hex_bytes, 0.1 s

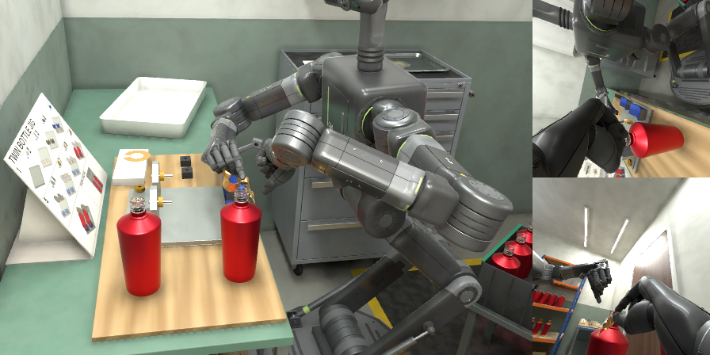R -28 536 1028, 37 26 -89, -19 -92 -34, 0, tips 15 39 124, 16 52 125, 7 44 72, -10 41 64, -21 40 57. L 24 510 929, -46 86 20, -32 5 -95, 0, tips 21 -44 80, 18 -48 125, 6 -43 74, -10 -40 66, -22 -38 60. Base. Camera 762, 2 46 89, 100 -5 0

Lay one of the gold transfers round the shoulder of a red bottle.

800800800800800800FFE800800800800800800800800800800800800800800800800800800800800800FFF800800800800800800800800800800800800800800800800800800
